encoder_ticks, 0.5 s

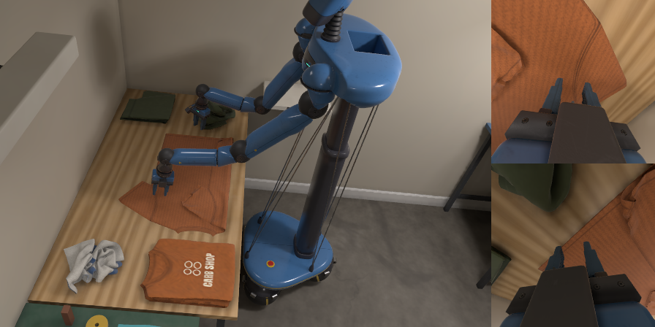R joints 10 20 79 1 -96 115, 563 -297 82, 6 0 -100, -82 58 -5, 40. L joints 1 38 47 1 -75 98, 682 229 73, 17 0 -99, 97 17 17, 40. Torso joints 757. Base. Camera 378 1571 1479, -4 -75 -66, -99 -3 10
2160,2275,2946,2055,959,3361,40,2065,2477,2588,2054,1191,3164,40,757,0,0,2048

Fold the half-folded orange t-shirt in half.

2160,2274,2949,2055,958,3361,40,2065,2476,2591,2054,1190,3164,40,757,70,0,2047
